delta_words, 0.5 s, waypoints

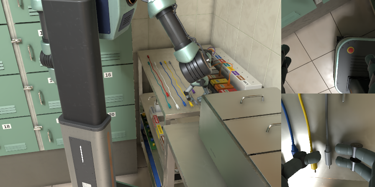R 255 752 1248, -11 99 -9, 98 13 16, 21, tips 0 -20 129, 12 19 131, -12 19 130. L -383 1034 1406, 2 99 15, 93 3 -36, 126, tips 0 75 145, 12 -74 147, -12 -74 147. Base. Camera 1641, -1 49 87, 100 3 0

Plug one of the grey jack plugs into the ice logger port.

R down 5 tipaway 0 close 13t500506500i500492500m500492500 L near 1 tipaway 0 B500500500
